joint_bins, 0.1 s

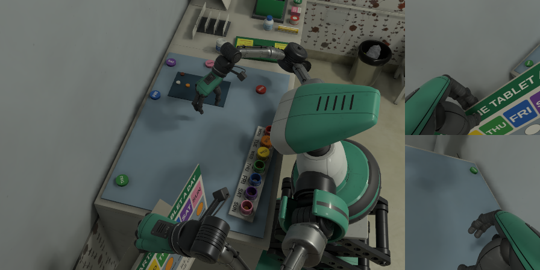R joints 105 68 -58 114 101 -77 5, 527 -186 97, -7 5 -100, 71 71 -1, 55, tips 15 12 124, 24 82 125, 7 82 125, -10 40 66, -21 39 59. L joints 157 68 -73 71 93 -106 -4, 495 461 365, 14 -3 -99, -97 20 -14, 0, tips 15 -39 124, 24 -53 125, 6 -53 125, -10 -43 56, -22 -42 51. Torso joints 70. Base. Camera 335 755 1172, 13 -59 -79, -97 -25 2

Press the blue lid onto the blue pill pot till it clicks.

128 128 128 128 128 128 128 147 128 128 128 128 128 128 128 128 128 128 128 128 128 128 128 128 128 128 128 128 128 128 0 128 128 128 128 128 128 128 128 128 128 128 128 128 128 128 128 128 128 128
